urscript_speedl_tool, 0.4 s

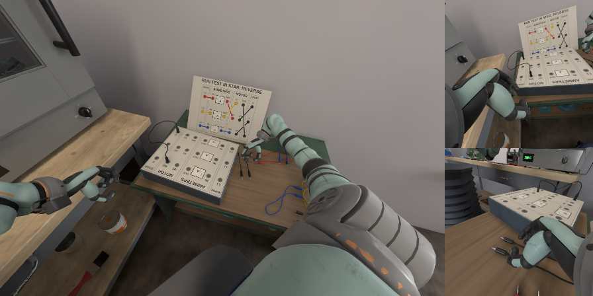R 182 544 409, 3 79 -62, -100 0 -5, 12, tips 14 22 90, 14 56 92, 5 37 62. L -245 389 180, 47 88 8, 17 0 -98, 11, tips 14 -22 90, 14 -57 92, 6 -36 62. Base. Head -36 41. Camera 613, 7 75 66, 100 -9 0

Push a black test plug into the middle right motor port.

speedl(in_tool([-0.003, 0.003, 0.087, 0.01, -0.02, -0.02]), a=5) # right
rq_move(218) # right
set_thumb([0.000, 0.000, 0.000]) # right
set_index([0.000, 0.000, 0.000]) # right
set_middle([0.000, 0.000, 0.000]) # right
speedl(in_tool([0.000, 0.000, 0.000, 0.00, 0.00, 0.00]), a=5) # left
rq_move(219) # left
set_thumb([0.000, 0.000, 0.000]) # left
set_index([0.000, 0.000, 0.000]) # left
set_middle([0.000, 0.000, 0.000]) # left
set_base([0.000, 0.000, 0.000])
set_head([0.00, 0.00])
